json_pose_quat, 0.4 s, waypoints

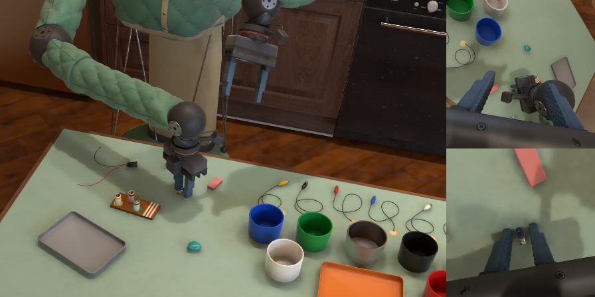R 760 377 12, 0 0 -100, 46 89 0, 25. L 693 480 284, 61 7 -79, 56 -74 36, 70. Camera 1892 827 1120, -74 -24 -62, -36 93 7
{"right": {"position": [0.760, 0.377, 0.012], "rotation": [0.000, -0.236, -0.972, 0.001], "gripper": 0.025}, "left": {"position": [0.693, 0.480, 0.284], "rotation": [0.082, 0.879, 0.350, 0.313], "gripper": 0.070}}

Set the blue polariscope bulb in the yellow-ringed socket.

{"right": {"position": [0.761, 0.377, 0.011], "gripper": 0.007}, "left": {"position": [0.694, 0.480, 0.284]}}
